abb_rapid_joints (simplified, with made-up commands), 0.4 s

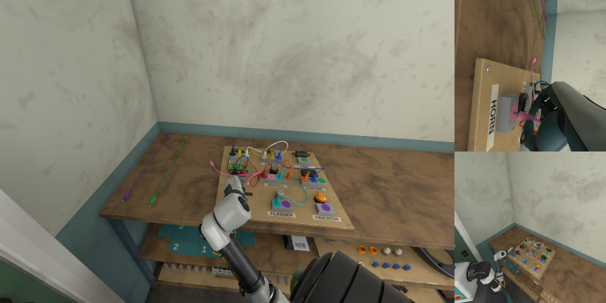R joints -4 9 131 -35 -82 -16, 364 -397 48, -3 -75 -66, 100 -8 4, 1, tips 18 34 106, 19 57 108, 7 45 62, -10 43 56, -22 42 51. Torso joints 309. Base. Head -41 34. Camera 89 -61 561, 59 -54 -59, -65 -76 4
MoveAbsJ [-3.6,8.7,131.0,-35.4,-82.1,-16.0], v10, fine, tool0;
g_MoveTo 1.4;
Set_thumb [18.3,34.3,105.9];
Set_index [18.5,56.6,107.8];
Set_middle [6.6,44.9,62.5];
Set_ring [-10.0,43.4,55.6];
Set_little [-21.9,41.7,50.9];
Set_torso [308.6];
Set_base [0.0,0.0,0.0];
Set_head [-40.8,33.7];

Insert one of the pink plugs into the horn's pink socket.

MoveAbsJ [-2.8,5.6,130.4,-37.4,-81.2,-17.7], v40, fine, tool0;
g_MoveTo 0.0;
Set_thumb [20.0,46.8,99.9];
Set_index [21.5,43.1,99.8];
Set_middle [6.6,44.6,63.1];
Set_ring [-10.2,43.3,55.7];
Set_little [-21.4,41.5,51.2];
Set_base [0.1,0.1,0.0];
